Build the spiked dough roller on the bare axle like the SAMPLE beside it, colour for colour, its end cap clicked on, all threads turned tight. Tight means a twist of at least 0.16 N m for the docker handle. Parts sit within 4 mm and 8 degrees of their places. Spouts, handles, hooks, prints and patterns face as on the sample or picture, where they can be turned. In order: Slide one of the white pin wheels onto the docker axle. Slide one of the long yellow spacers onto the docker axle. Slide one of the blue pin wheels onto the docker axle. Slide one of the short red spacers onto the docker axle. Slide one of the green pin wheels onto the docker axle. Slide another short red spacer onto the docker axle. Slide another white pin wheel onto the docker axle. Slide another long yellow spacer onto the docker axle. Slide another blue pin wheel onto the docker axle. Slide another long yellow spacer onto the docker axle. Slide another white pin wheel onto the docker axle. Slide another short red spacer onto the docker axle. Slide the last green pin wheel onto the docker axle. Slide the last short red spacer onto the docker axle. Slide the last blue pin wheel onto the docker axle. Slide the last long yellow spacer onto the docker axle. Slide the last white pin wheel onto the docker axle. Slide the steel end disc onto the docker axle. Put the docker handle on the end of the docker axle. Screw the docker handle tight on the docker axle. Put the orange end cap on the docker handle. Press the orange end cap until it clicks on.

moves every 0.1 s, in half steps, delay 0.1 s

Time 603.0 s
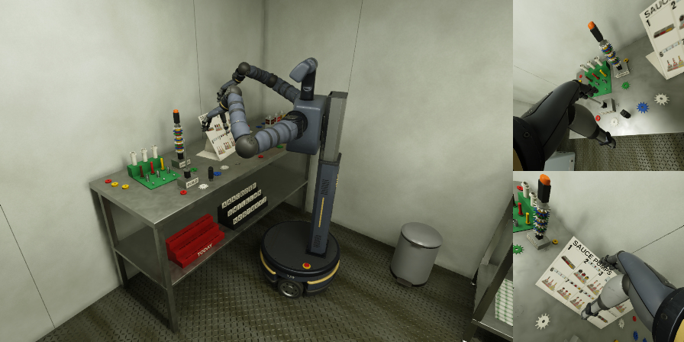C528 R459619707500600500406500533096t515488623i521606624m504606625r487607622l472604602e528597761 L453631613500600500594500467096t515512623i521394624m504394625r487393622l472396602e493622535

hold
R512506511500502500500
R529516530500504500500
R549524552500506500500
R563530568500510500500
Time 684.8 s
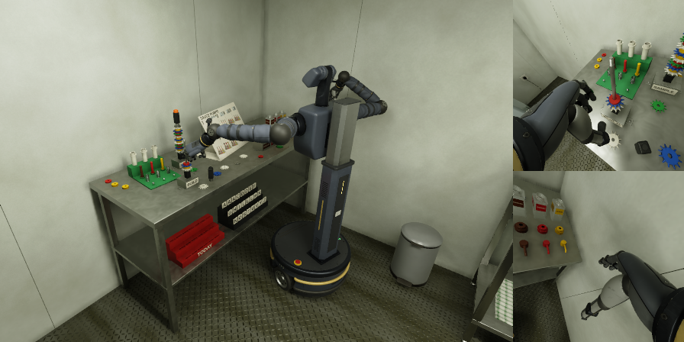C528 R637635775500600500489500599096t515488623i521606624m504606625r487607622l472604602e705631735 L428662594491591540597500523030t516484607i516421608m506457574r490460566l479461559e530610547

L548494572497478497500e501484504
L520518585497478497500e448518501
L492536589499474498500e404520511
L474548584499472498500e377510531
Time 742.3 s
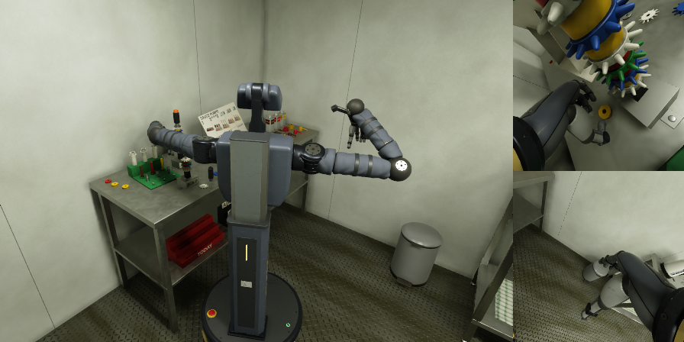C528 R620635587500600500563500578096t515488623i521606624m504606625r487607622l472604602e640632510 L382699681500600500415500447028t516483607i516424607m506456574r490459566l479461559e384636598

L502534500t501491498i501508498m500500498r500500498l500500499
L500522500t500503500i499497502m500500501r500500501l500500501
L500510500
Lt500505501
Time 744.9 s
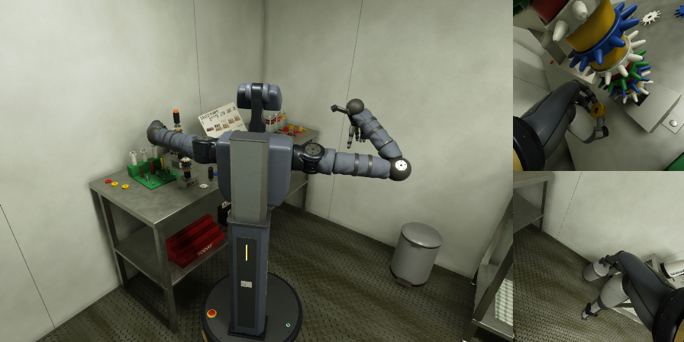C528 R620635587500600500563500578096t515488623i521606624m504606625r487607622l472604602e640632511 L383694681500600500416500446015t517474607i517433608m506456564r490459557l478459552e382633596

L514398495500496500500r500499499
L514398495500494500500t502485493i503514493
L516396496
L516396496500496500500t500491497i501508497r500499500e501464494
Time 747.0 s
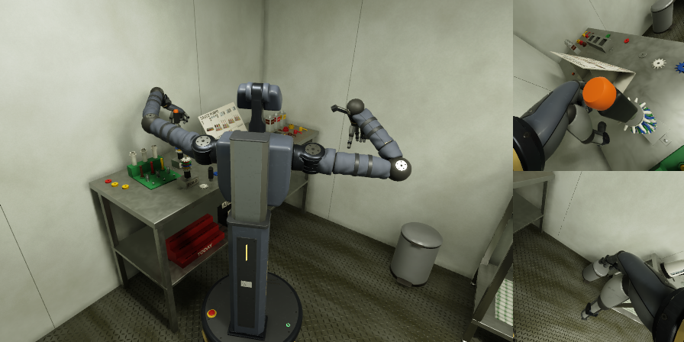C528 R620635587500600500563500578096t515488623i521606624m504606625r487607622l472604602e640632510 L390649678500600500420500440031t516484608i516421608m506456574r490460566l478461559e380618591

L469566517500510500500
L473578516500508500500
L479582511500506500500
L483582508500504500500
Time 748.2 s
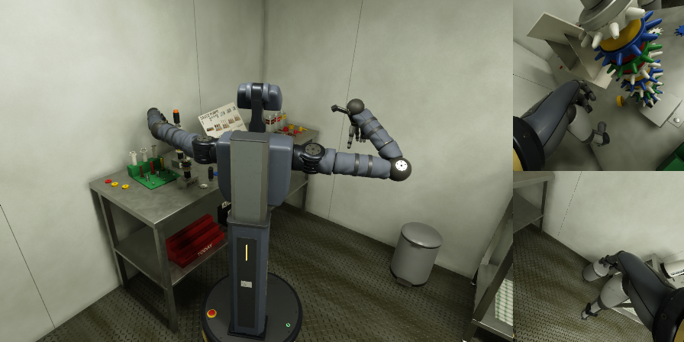C528 R620635587500600500563500578096t515488623i521606624m504606625r487607622l472604602e640632510 L380679683500600500415500448031t516484608i516421608m506456574r490460566l478461559e386630601

L500516500504510501500
L504532499507520504500
Re502500500 L516546500513528507500e498512500
L525554498517534506500e492512490
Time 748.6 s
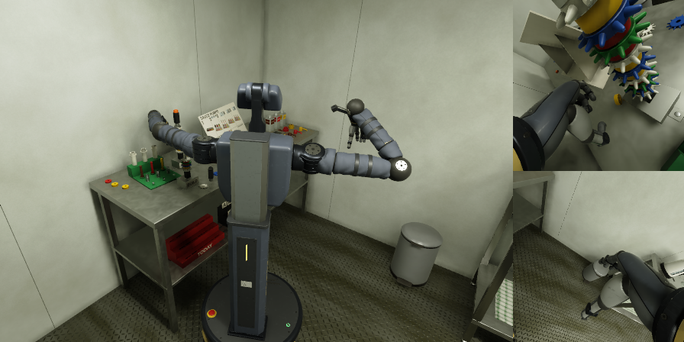C528 R620635587500600500563500578096t515488623i521606624m504606625r487607622l472604602e640632510 L381684684498600504410500457031t516485608i516421608m506456574r490460566l478461559e387631602

L537550493517538506500
L545540493517536504500
L541526494516528502500
L530516495510520501500
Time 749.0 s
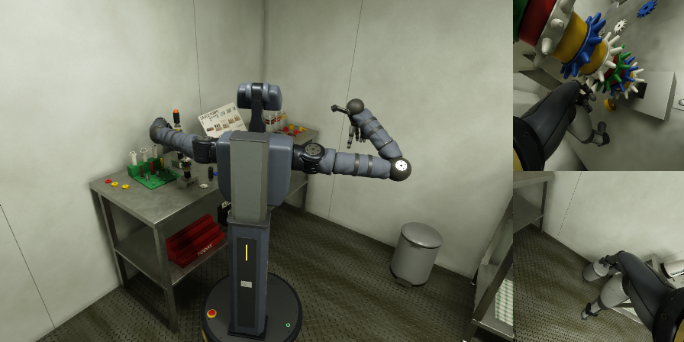C528 R620635587500600500563500578096t515488623i521606624m504606625r487607622l472604602e640632511 L389694683497598518402500482031t516485608i516421608m506456574r490460566l478461559e385634599

L517508498504510501500
L506504500502502500500
hold
hold
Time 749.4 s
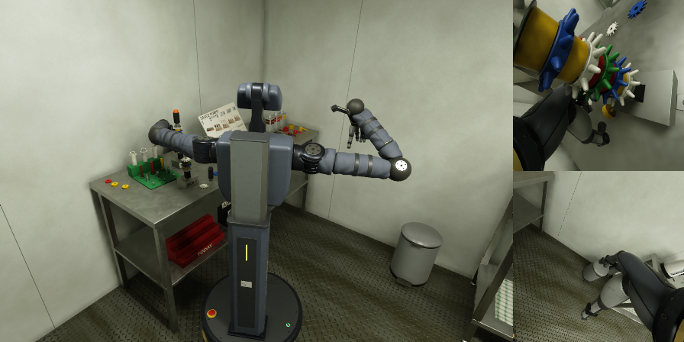C528 R620635587500600500563500578096t515488623i521606624m504606625r487607622l472604602e640632511 L392696683497597522401500489031t516485608i516421608m506456574r490460566l478461559e383635598

hold
L498520500
L498540500
L500540500
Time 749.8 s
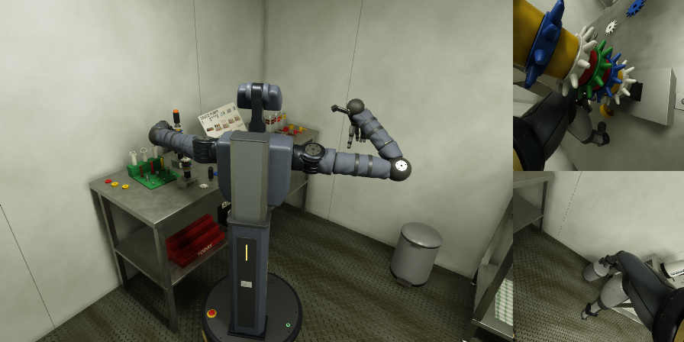C528 R620635587500600500562500578096t515488623i521606624m504606625r487607622l472604602e640632511 L392699683497597522401500489031t516485608i516421608m506456574r490460566l478461559e384636598

L500530500
L500516498
hold
hold
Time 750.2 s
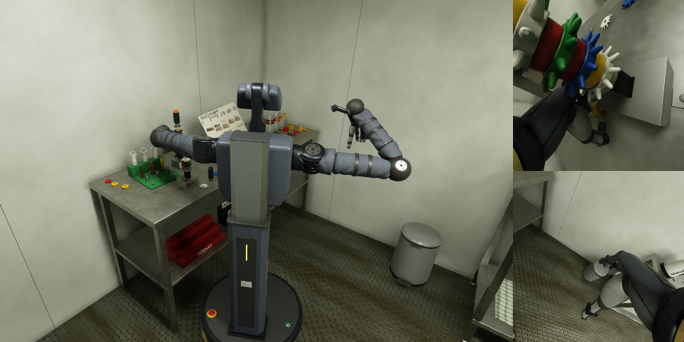C528 R620635587500600500563500578096t515488623i521606624m504606625r487607622l472604602e640632511 L392704683497597522401500489031t516485608i516421608m506456574r490460566l478461559e385639599

hold
hold
Lt501493499i501508500
L500502502t502489499i502512500
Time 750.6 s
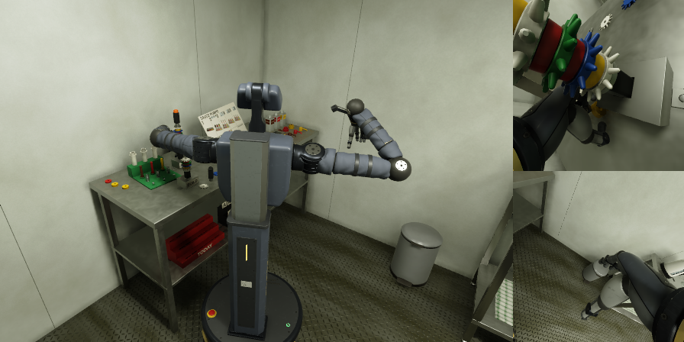C528 R620635587500600500563500578096t515488623i521606624m504606625r487607622l472604602e640632511 L392704683497597522401500489031t516484608i516422608m506456574r490460566l478461559e384639599

Li501512500
Lt501492499i500505500
Lt499503499i500500499
Lt499503499i500502498m500500498r500500498l501500499
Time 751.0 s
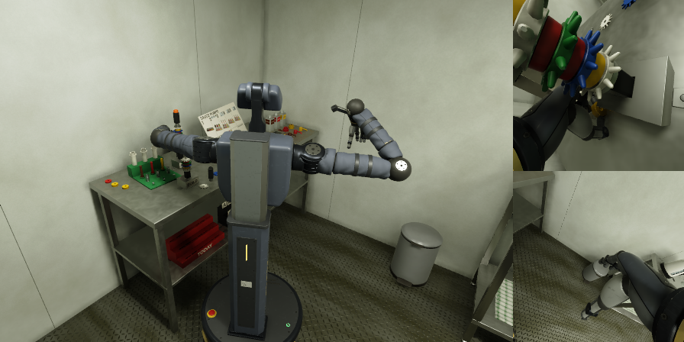C528 R620635587500600500563500578096t515488623i521606624m504606625r487607622l472604602e640632511 L392704683497598522401500489015t517474607i517432608m506456574r490460566l478461559e385639599

Lt499500499i501506497m500500497r500500497l501500497
Lt500496499i501507498m500500497
Lt501497500i501504500m500500497r500500497
Li500503500m500500497r500500497l501500498
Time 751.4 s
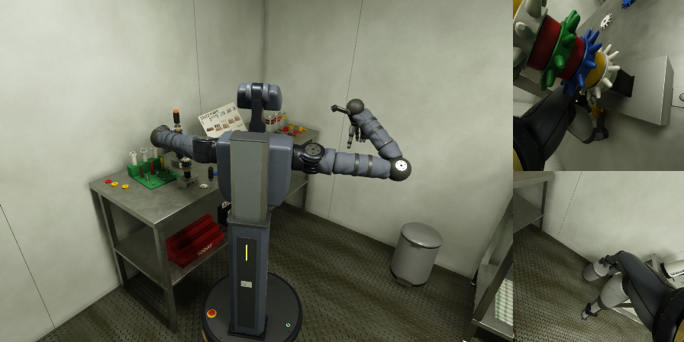C528 R620635587500600500563500578096t515488623i521606624m504606625r487607622l472604602e640632511 L392705683497598522401500489016t516476606i518434607m506456571r490460563l479461557e385639599

Lm500500497l500499498
Lm500500497r500500497l500499498
Lm500500497r500499498l500499498
hold
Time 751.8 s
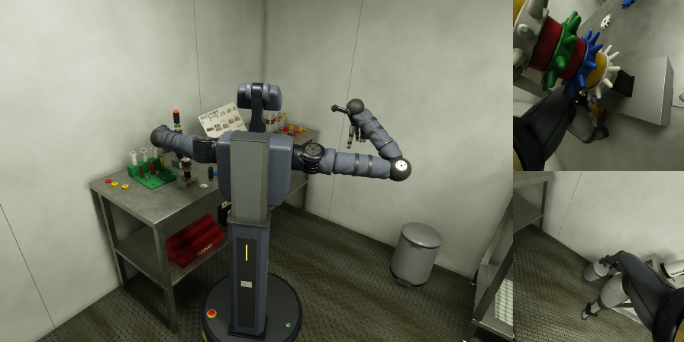C528 R620635587500600500562500578096t515488623i521606624m504606625r487607622l472604602e640632511 L392704683497597522401500489015t517475607i517434607m506456567r490460560l479460554e385639599

L500498500
L500480500m500499499r499499499l500499499
L500456500500498500500
L502428500496494499500
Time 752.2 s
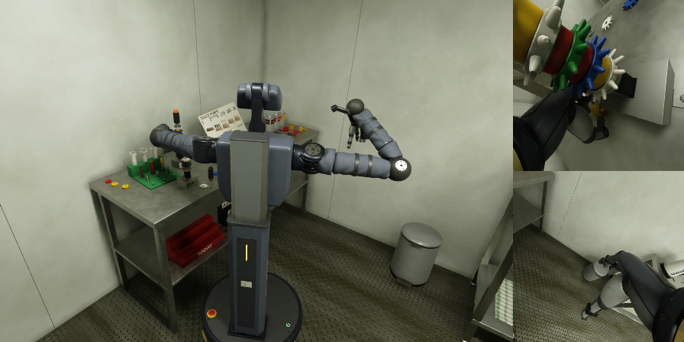C528 R620635587500600500563500578096t515488623i521606624m504606625r487607622l472604602e640632511 L392702683497598522401500489016t517475607i517434608m506456565r490458559l479459553e384638599

Re502500500 L502406499494492499500e492458492
L500398498494490499500
L502396499492488498500
L503396497490486499500
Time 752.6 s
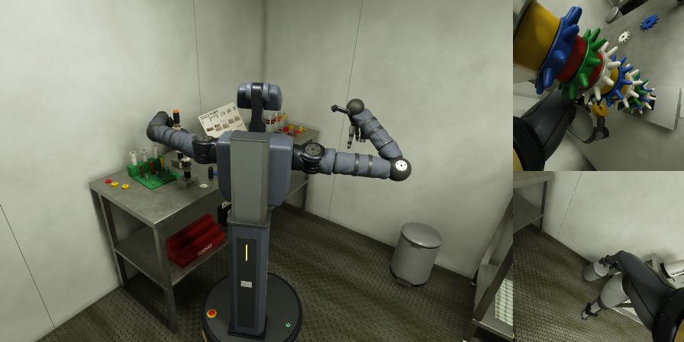C528 R620635587500600500563500578096t515488623i521606624m504606625r487607622l472604602e640632511 L392681682497598518402500482016t517475607i517434608m506455565r490458558l478459553e382630597

L503394497490486499500
L505396497490484498500e508458508
L507396498491482496500e511458507
L510396494489482495500t499499499e515458508
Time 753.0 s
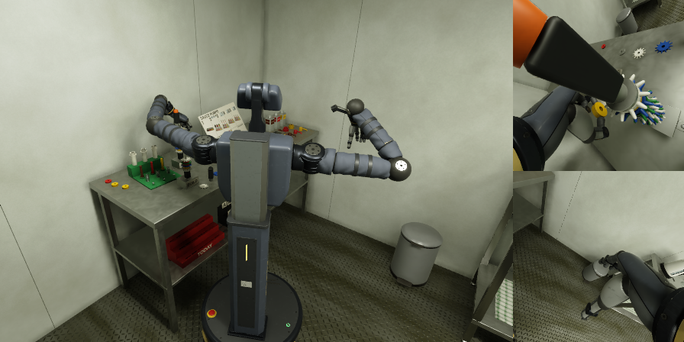C528 R620635587500600500563500578096t515488623i521606624m504606625r487607622l472604602e640632511 L393658682497599510405500470016t517475607i517434608m506455565r490458558l478459553e383622597

L510396492488482497500e519456515
L512396493488482497500e523454514
L515398491489480495500e524452510
L519400488489480495500
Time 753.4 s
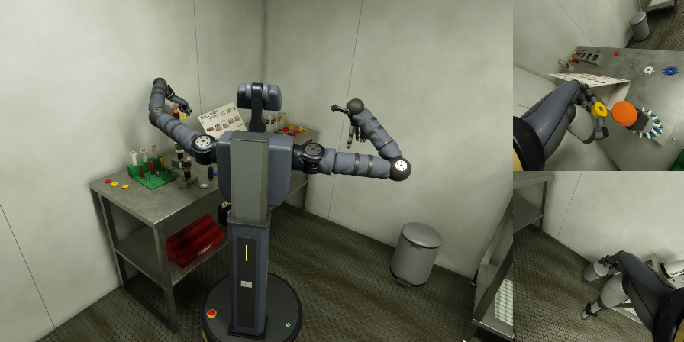C528 R620635587500600500562500578096t515488623i521606624m504606625r487607622l472604602e640632511 L396634680499600502410500457016t517475606i517434608m506455565r490458558l478459553e387613599

L525400484489480493500
L533406477489480493500
L540418473489480493500
L548450467489482493500
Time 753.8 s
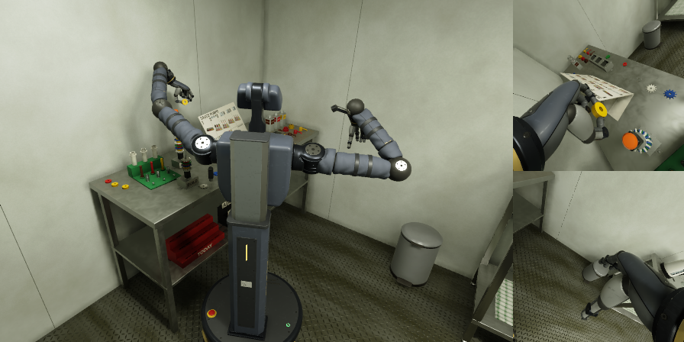C528 R620635587500600500563500578096t515488623i521606624m504606625r487607622l472604602e640632511 L402613675505600494418500443016t517475606i517434608m506455565r490458558l478459553e392603600

L554490460491484494500e461510459
L550534459492482492500i501504498e444534444
L548566458490480489500t499498499i501505498m500500499r500499499
L541586461490478489500t499497499i501506498r500499498l500500499
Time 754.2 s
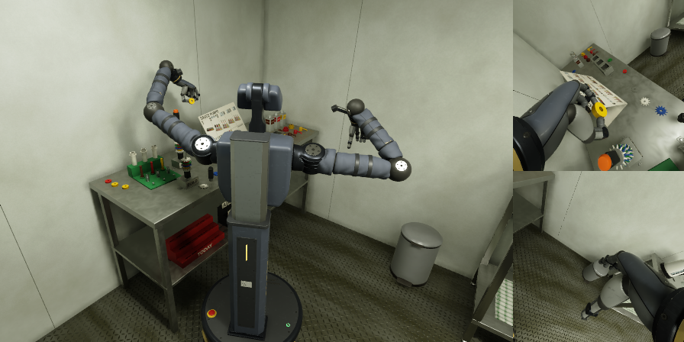C528 R620635587500600500562500578096t515488623i521606624m504606625r487607622l472604602e640632511 L414614666511599488427500432016t517475606i517434607m506455565r490458558l478459553e384604592

L533596467490478489500t499496498i501507497m500500498
L528598470490480489500t500495498
L523600473493480488500t500495498i502509496
L519600474493480488500l500499499
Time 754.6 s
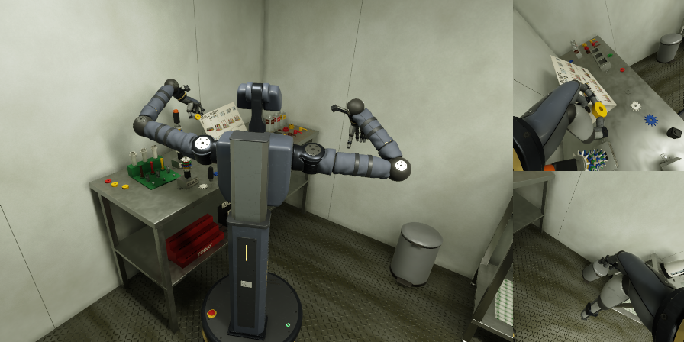C528 R620635587500600500563500578096t515488623i521606624m504606625r487607622l472604602e640632511 L422634659521596484438500421015t516475607i517434608m506455563r490457557l478459552e374617581

L515600473492480490500r500499499
L513600474494482490500t500496498i501507497
L510602476496482491500t499499499i500505498
L508602475496482491500t499500499m500500501l501501501
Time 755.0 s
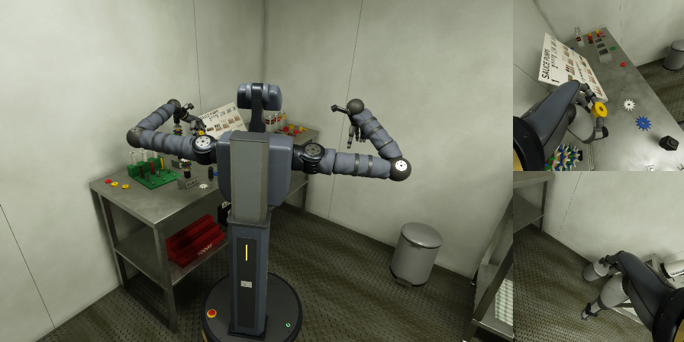C528 R620635587500600500563500578096t515488623i521606624m504606625r487607622l472604602e640632511 L425657653531594483451500413015t516474607i518434608m506455563r490457556l478458551e369627570

L506602475496484491500r500501501
L504602476496486491500i501504498m500500502
L503602478496486491500t500499499r500501501l500500501
L502602478498488493500
